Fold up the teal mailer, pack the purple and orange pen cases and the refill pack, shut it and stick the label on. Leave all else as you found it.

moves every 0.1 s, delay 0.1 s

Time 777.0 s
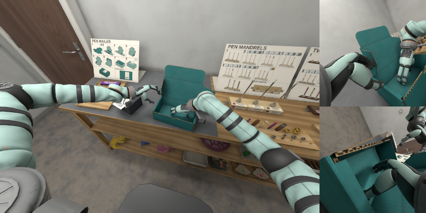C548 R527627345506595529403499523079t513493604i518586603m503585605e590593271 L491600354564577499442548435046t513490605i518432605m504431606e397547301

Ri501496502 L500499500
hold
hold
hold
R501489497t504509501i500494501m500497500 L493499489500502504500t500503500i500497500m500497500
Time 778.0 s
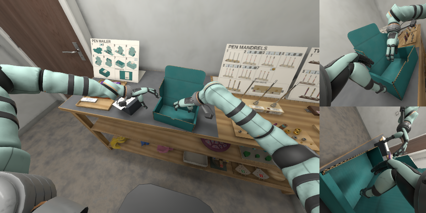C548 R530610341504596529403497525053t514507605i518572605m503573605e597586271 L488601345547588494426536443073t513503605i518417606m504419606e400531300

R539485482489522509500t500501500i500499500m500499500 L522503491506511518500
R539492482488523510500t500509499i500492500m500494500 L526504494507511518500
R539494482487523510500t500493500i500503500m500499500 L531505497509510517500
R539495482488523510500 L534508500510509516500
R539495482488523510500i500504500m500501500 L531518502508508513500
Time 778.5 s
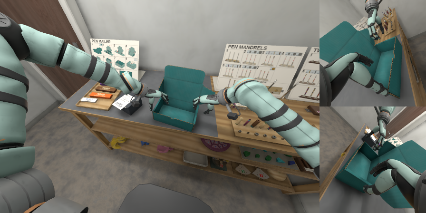C548 R550602331495599509422490562037t513516604i518565605m503568605e613581258 L499604341514599500408513464079t513507604i518415606m504415606e425513306

R539495484488523510500 L524528504506506509500
R534496490489524511500 L513535505503503504500
R529497499491524511500 L505537506
R522497512494524511500e503503492 L500533505
R516497523497525511500 L499526502
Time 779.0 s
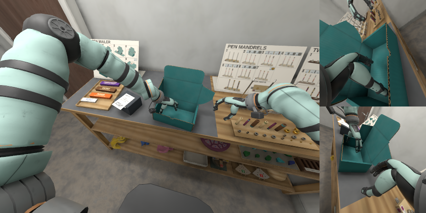C548 R569600325474597496460493591046t513510604i518568605m503569605e624577243 L509619345499600508404501473079t513507604i518415606m504415606e444521313

R513498529499525512500 L499519500
R510498529500523511500 L499513499
R506499518500515506500 L498507499
Lm500499500
hold
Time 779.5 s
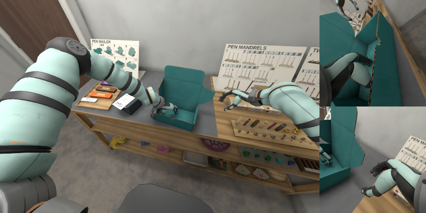C548 R576599338456590507501493600046t513510604i518568605m503569605e623579246 L510628346500600509404502473080t512507604i518415606m503415605e443530317

Lt501499500
Li500500499
Lt501498500
R498499501 Lt501497501i500499499
R498499502
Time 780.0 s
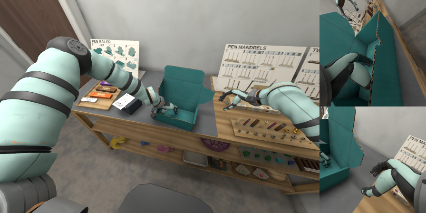C548 R576599339456590507502493600046t513510604i518568605m503569605e622580246 L510628346499600509404502473080t512508604i518415605m503415605e444529317

hold
Lt501497501i500500501
R499498500 Lm501499501
Lt501497501
R493498503498497502500 Lt501496501i500501500
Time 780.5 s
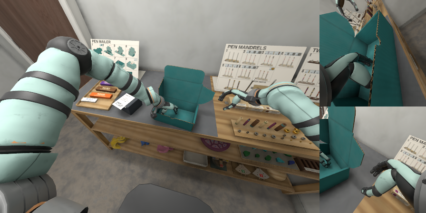C548 R576599339456590507502493600046t513510604i518568605m503569605e622580247 L510628346499600509404502473080t512507604i518414605m503415605e444529317

R484498508495493504500 Li500501500m501499501
R478498511493490505500
R476497512492488506500
R480497506493491505500 Lt501496501
R487498495497496502500 Lm500498501
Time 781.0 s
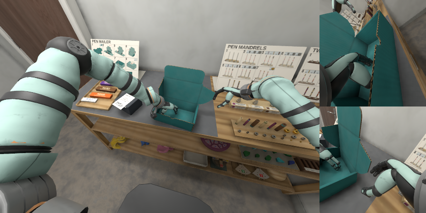C548 R567599343450586492488502599046t513510604i518568605m503569605e617579256 L510627346500600509404502473080t513507604i518415605m504415605e444529317

R492500486501500501500
R493501480504503501500
R491502480506503501500 Lt501496501i500501500
R490504482507501501500
R489505485507500501500i500497500
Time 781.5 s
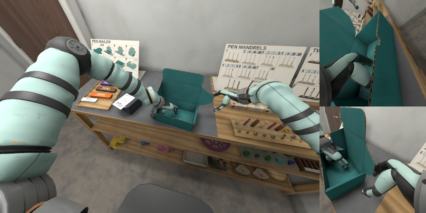C548 R562599336447585494487499599047t513510604i518571605m503569605e619581251 L510627346500600509404502473080t512507604i518415605m504415605e444529317

R488505488506500501500i500496500 Lt501495501i500499500
R486504490506500502500i500495500
R485502493507499503500i500494500
R484500497509499503500
R482498499510501503500i501496500
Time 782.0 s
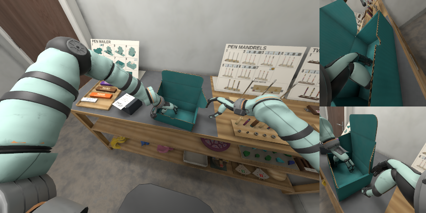C548 R555602330445583506488485598047t513510604i517569605m503569605e620588244 L510627346500600509404502473080t512507604i518414605m504415605e444529317

R479496501510503503500e485524497 Lt502495502
R478496504511505504500
R476496507512511501500i501500500
R475496510514519496500i501502500
R479496511515521493500 Lt502495501
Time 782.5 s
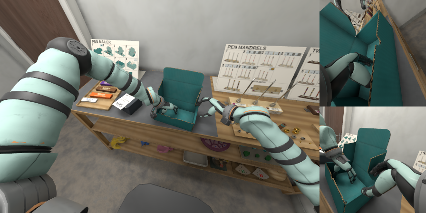C548 R545600332443577528498465593044t513510604i518565605m503569605e610602242 L510628346500600509404502473080t513507604i518414605m504415605e443530317

R485497510515517492500i501504500
R489499510514513490500 Lt502495501
R490501510514511489500i500504500
R490502514516509491500
R490503519519505494500i500504500 L499507499m500499500
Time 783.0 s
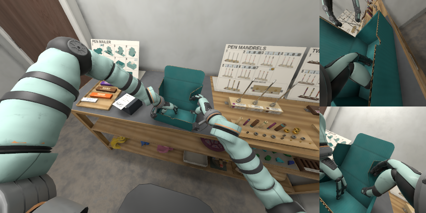C548 R538599338468571563516439578045t513510604i518567605m503569605e589617242 L510628347500600509404502473080t513507604i518414605m504414605e444530317

R493504522521497496500
R499505523521489496500i500503501
R503505519516487497500i500500501 Lt502495501
R503503512i499498500 Li500501500m500500501
R502501506502498500500
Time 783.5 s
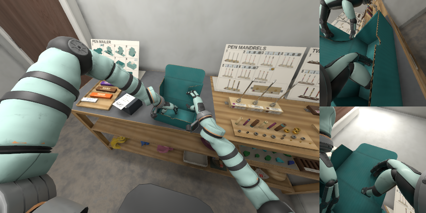C548 R535601350467548581505415552047t513510604i518571606m503567605e585619242 L510628346499600509404502473080t513507604i518414605m504414605e444529317

R500500503m500502501 Lt502494501
hold
Rm500503501 Lt502495500
R500499492495502501500
R499498475487506502500 Lm500501500
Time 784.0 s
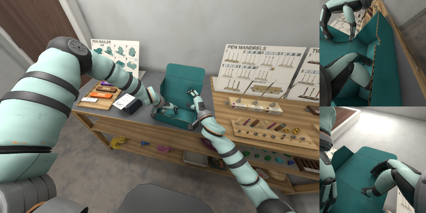C548 R536601351465546582504414550045t513510604i517569605m503567605e585619242 L510628347499600509404502473080t513507604i518415605m503414605e444529317

R504497466480505503500m500502501 Lt502496501
R514497466475498505500e541479497
R524497472473492506500e556464501 Lm500502501
R531495479474488506500m500498499e563448502
R526494487480490505500 Lm500502501
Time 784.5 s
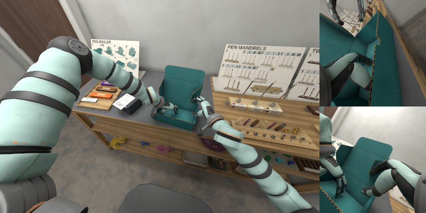C548 R541601335461570560510439578047t513510604i517569605m503571606e602611239 L510628347499600509404502473080t513507604i518415605m503414605e445529317

R513496495490495502500
R503498499 Li500499500
hold
Lt502495501
hold
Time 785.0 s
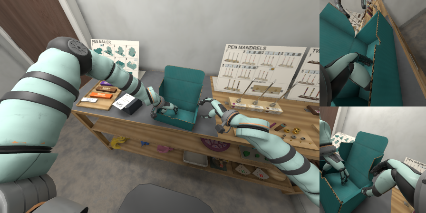C548 R548600331453578543504454589046t513510604i517569605m503569605e615598239 L510628346499600509404502473080t513507604i518415605m503414605e444529317

Lm500502501
R500499500
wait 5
Le497509502
Le496509502
Lm501503502e492514503
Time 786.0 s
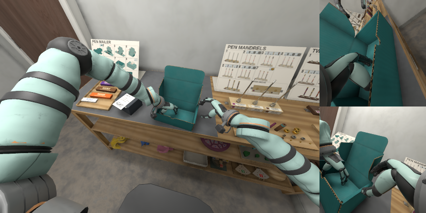C548 R548600331454578543504454589046t513510604i517569605m503569605e615598239 L510628346499600509404502473080t513507604i518415605m503414605e444530317

Le487515503
Le485521504
L499507499e478526503
Le475536503
Lm501502501e471541500
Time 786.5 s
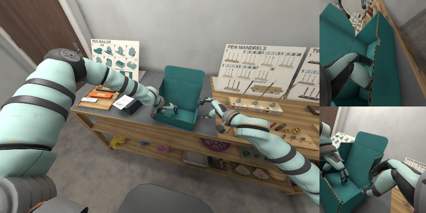C548 R548599331454578543504454589046t513510604i517569605m503569605e616598239 L510628346500600509404502473080t513507604i518415605m503415606e437536318

Le473547498
Le477550495
Lm501502500e481551492
Le487551490
L498507499e493537492
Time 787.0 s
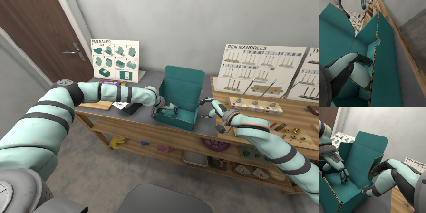C548 R548599330454578543504454589046t513510604i517569605m503569605e616598239 L510628346500600509404502473080t513507604i518414605m503415605e423558316

L498507499500500500500m502502501e498518496
R500499500
Li500501500
hold
R504494498t500496500i500504500m500504500
R515479491501502498500t500490500i500510500m500510500
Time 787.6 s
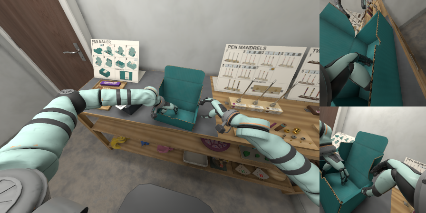C548 R548599331454578543504454589046t513510604i517569605m503569605e615598239 L510628346500600509404502473079t513507604i518415605m503415605e421567314

R520468491502505494500t500485500i500515500m500515500
R516468504504509489500t500484499i500516499m500517500 L498507499
R511471516506513485500t500489499
R508473521507515483500
R507474522507515482500
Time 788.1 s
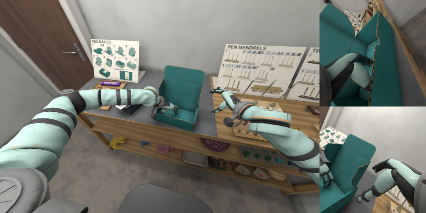C548 R557586332472580552508448585080t513491604i517588604m503588605e618591243 L510628346500600509404502473079t513507604i518415605m503415605e421567314

R506475522507515482500
R505475523508515482500
R503476525508515482500
R493480525506513485500
R475490524504508491500e468494533
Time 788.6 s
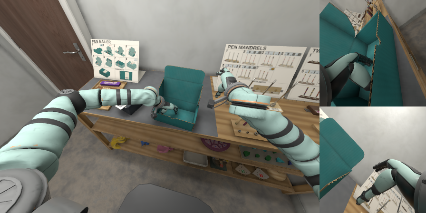C548 R562572345515574565511433574080t513490603i517589604m503590605e608588261 L510627346500600509404502473079t513507604i518415605m504415605e421567314

R462498523502503495500e464496530
R458503521e463498525
R463507519e469498519
R477513517e481499511 Lm501502500
R489515512504500499500e493502503
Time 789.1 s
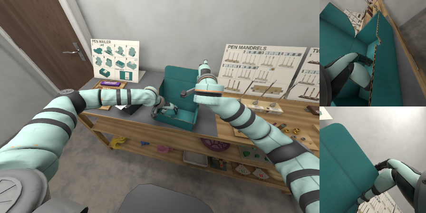C548 R545571357527570566510430571080t513490603i517589604m503590605e590586276 L510628346500600509404502473079t513507604i518415605m504415605e421567314

R495508501513500495500e503505496
R496501492521500492500e508506492 Lt501496501
R495501490523499491500i501500500
R495504491523499490500
R496506491522500491500 Li500499500m501503501
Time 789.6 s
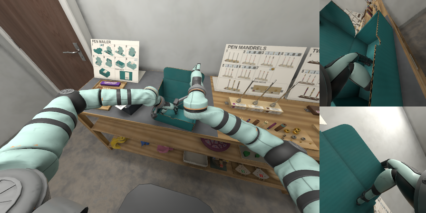C548 R541574358533547582502413549080t513489603i517590604m503590605e590588274 L510628346499600509404502473079t513507604i518415605m503415605e421567314

R496511491519500492500i501498501
R496517491513500494500e501508495
R497522492507499496500 Lm501503501
R498525495i500494502 Li500501500
R498524497i500494502
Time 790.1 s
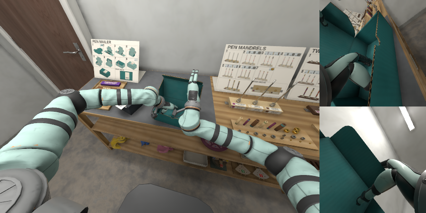C548 R539578352536518592491403522080t513489603i518592603m503590605e591593271 L510627347499600509404502473079t512506604i518414605m503415605e421567314

R499522498
R500511501
R502488504
R501471502e504487508
R496470492e503489506
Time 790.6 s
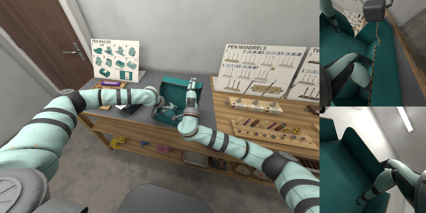C548 R539583351536517592490403522080t513490603i518587605m503590605e590596269 L510627346499600509404502473079t512507604i518415605m504415605e421567314

R493476482498501501500e500497501
R491485478491501503500i500502500
R491493480484500506500
R493497486480500508500i500502499
R496500491478500509500e483511500
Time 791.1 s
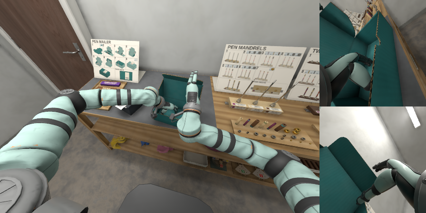C548 R535573343535531588495406535080t513490603i518588605m503590605e589596270 L510628346499600509404502473079t513507604i518415605m504415605e421567314

R497501494478500509500e480510501
R497501495481500507500e479510501
R498500497490500504500
Ri500503499 Lm500502501
Ri500504499
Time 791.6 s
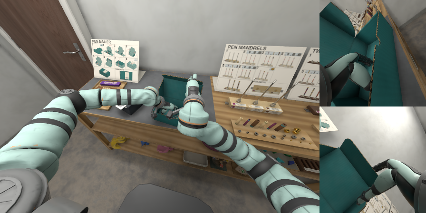C548 R533575339528564572507424565080t513490603i518587605m503590605e580601270 L510628346499600509404502473079t512507604i518415605m504415605e421567314

Lt502496500
Ri500501500
hold
R501499500 Lm500502501
Lt502496501
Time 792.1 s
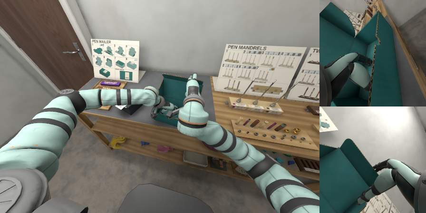C548 R533575339528564572507424565080t513490603i518589604m503590605e580601270 L510627346499600509404502473079t513506603i518415605m504414605e421567314

hold
R501499500
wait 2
R496505490496500502500 Lt503496501
R491512478490501504500
R491515477490501503500
R493515484494500502500
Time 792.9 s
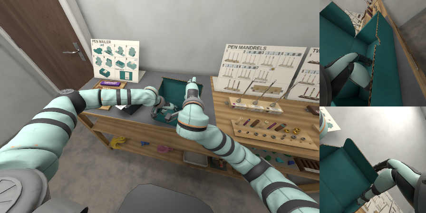C548 R531577334527569567510429570080t513490603i518589604m503590605e575605267 L510627346500600509404502474079t513507604i518415605m504415605e421567314

R497515492495500502500e497508492
R500515498495500502500e500505495
R502513503493500503500e497504497
R503511507489500504500e491503499
R505510511486500505500e487501501
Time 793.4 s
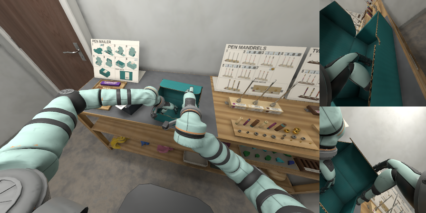C548 R530585330523577559513438577080t513490603i518590604m503590605e572610263 L510627346500600509404502474079t513506604i518415605m503415605e421567314

R506509513485500506500m500499500e485499503
R506508514485500506500i501499500e488495507
R506507515485500506500m500498501e493491511
R506506515487500505500i500501500m500497501e500488512
R507506514490500504500i500503499e507487512
